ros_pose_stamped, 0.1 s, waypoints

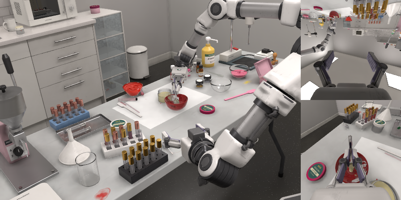R 547 -500 104, 45 79 -41, 87 -50 0, 6. L 686 52 239, 8 -99 -14, 100 8 1, 91. Camera 894 770 717, -16 -88 -45, -97 21 -8
right_pose: {position: {x: 0.5473, y: -0.4995, z: 0.1038}, orientation: {x: -0.727, y: -0.420, z: -0.470, w: 0.272}}
right_gripper: {position: 0.0059}
left_pose: {position: {x: 0.6864, y: 0.0519, z: 0.2385}, orientation: {x: 0.513, y: 0.554, z: -0.442, w: 0.483}}
left_gripper: {position: 0.0906}

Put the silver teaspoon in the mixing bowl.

right_pose: {position: {x: 0.5479, y: -0.4992, z: 0.1020}, orientation: {x: -0.727, y: -0.420, z: -0.470, w: 0.272}}
right_gripper: {position: 0.0000}
left_pose: {position: {x: 0.6866, y: 0.0515, z: 0.2385}, orientation: {x: 0.511, y: 0.559, z: -0.441, w: 0.482}}
